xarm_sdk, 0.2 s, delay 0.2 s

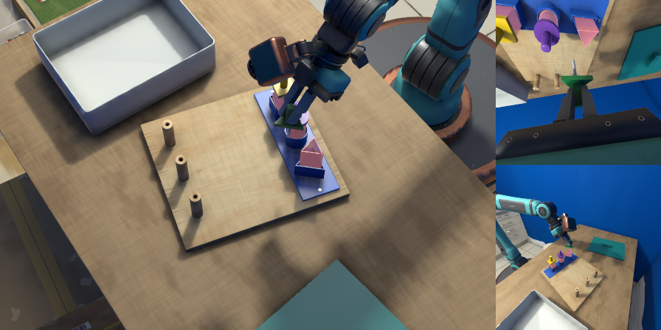R 633 -112 210, 56 -18 -81, 30 95 0, 13. Camera 1313 233 1373, -41 -26 -87, -54 84 0
arm.set_servo_cartesian([633.4, -111.8, 209.7, 180.0, 36.2, 162.2])
arm.set_gripper_position(103)

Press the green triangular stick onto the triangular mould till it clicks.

arm.set_servo_cartesian([616.6, -66.4, 201.7, 179.7, 36.0, 162.2])
arm.set_gripper_position(3)
